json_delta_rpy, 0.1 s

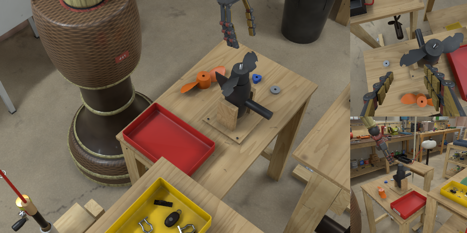R 566 224 294, 40 -2 -92, -8 -100 -1, 67. Camera 1144 -529 1162, -46 37 -81, 67 74 -4

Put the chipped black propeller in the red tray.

{"arm": {"position": {"x": 12.3, "y": -17.7, "z": 2.6}, "rotation": {"roll": 0.0, "pitch": -1.2, "yaw": -2.1}}}
